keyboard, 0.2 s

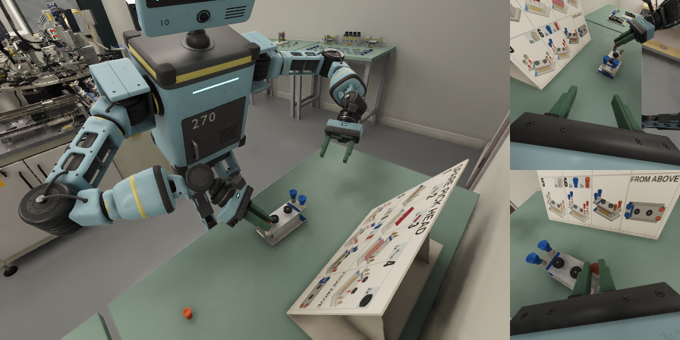R -12 487 415, 75 63 -20, -25 0 -97, 14. L 218 449 644, -46 50 -73, -85 0 53, 64. Base. Camera 1424, -5 60 80, 100 9 0

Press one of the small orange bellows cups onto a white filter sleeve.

R> f3 s1 x6
